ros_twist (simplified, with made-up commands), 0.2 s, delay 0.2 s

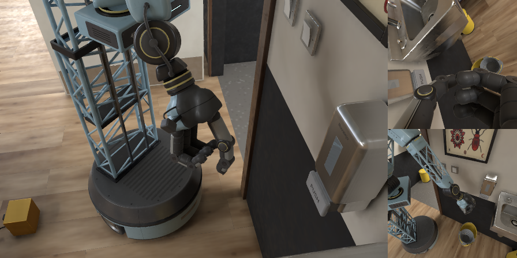R 678 -322 1146, 62 -12 -78, -78 -25 -58, 0, tips 0 0 176, 30 14 132, 0 15 132, -30 14 132. Camera 912 -696 1714, -43 54 -72, 80 60 -3

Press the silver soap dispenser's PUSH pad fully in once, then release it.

twist: {linear: {x: 0.047, y: 0.021, z: -0.029}, angular: {x: 0.47, y: -0.43, z: 0.21}}
gripper: {position: 0.000}
thumb: {thumb_x: 0.000, thumb_y: 0.000, thumb_z: 0.000}
index: {index_x: 0.000, index_y: 0.000, index_z: 0.000}
middle: {middle_x: 0.000, middle_y: 0.000, middle_z: 0.000}
ring: {ring_x: 0.000, ring_y: 0.000, ring_z: 0.000}
